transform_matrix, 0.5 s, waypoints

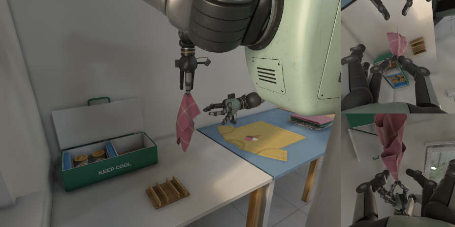R 480 88 277, -10 99 -12, -100 -10 1, 35, tips 0 -27 145, 23 103 129, 0 25 146, -23 102 129. L 482 190 383, 0 1 -100, -98 18 0, 0, tips 0 8 146, 23 -78 145, 0 -6 148, -23 -77 145. Base. Camera -312 401 573, 93 -15 -34, -18 -98 -3
right matrix: 0.002 -0.995 -0.099 0.480 -0.123 -0.098 0.988 0.088 -0.992 0.010 -0.122 0.277; gripper: 0.035; thumb: 0.000 -0.027 0.145; index: 0.023 0.103 0.129; middle: 0.000 0.025 0.146; ring: -0.023 0.102 0.129
left matrix: -0.176 -0.984 -0.003 0.482 -0.984 0.175 0.008 0.190 -0.007 0.004 -1.000 0.383; gripper: 0.000; thumb: 0.000 0.008 0.146; index: 0.023 -0.078 0.145; middle: 0.000 -0.006 0.148; ring: -0.023 -0.077 0.145
base: 0.000 0.000 0.000

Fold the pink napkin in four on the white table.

right matrix: -0.002 -0.996 -0.090 0.475 -0.071 -0.090 0.993 0.135 -0.997 0.008 -0.070 0.272; gripper: 0.019; thumb: 0.000 -0.018 0.143; index: 0.023 0.101 0.131; middle: 0.000 0.014 0.144; ring: -0.023 0.101 0.130
left matrix: -0.175 -0.985 -0.003 0.481 -0.985 0.175 0.007 0.191 -0.007 0.004 -1.000 0.383; thumb: 0.000 -0.010 0.136; middle: 0.000 0.023 0.131
base: 0.000 0.000 0.001
